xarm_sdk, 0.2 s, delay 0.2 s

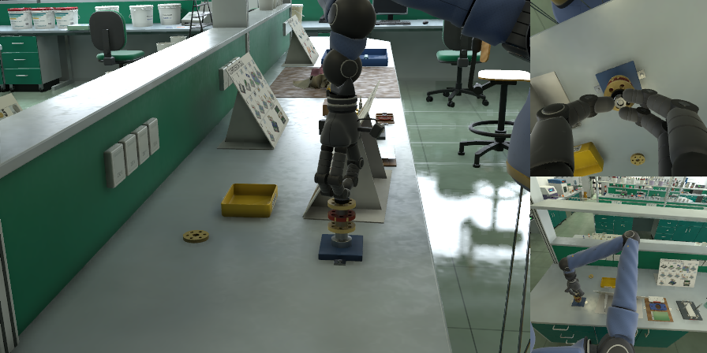R 585 -28 126, -1 1 -100, 63 78 0, 9, tips 0 -18 158, 15 15 161, -15 11 160. Camera 898 1280 590, -11 -95 -30, -99 12 -3
arm.set_servo_cartesian([584.8, -28.0, 126.0, 179.8, -0.5, 140.9])
arm.set_gripper_position(48)
arm.move_thumb(0.0, -17.8, 158.3)
arm.move_index(15.2, 15.1, 160.8)
arm.move_middle(-15.2, 11.4, 160.3)

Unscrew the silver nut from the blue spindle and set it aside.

arm.set_servo_cartesian([586.5, -28.2, 125.7, 179.5, -0.4, 176.1])
arm.set_gripper_position(0)
arm.move_thumb(0.0, -15.1, 156.8)
arm.move_index(15.2, 10.4, 158.6)
arm.move_middle(-15.2, 9.3, 159.0)
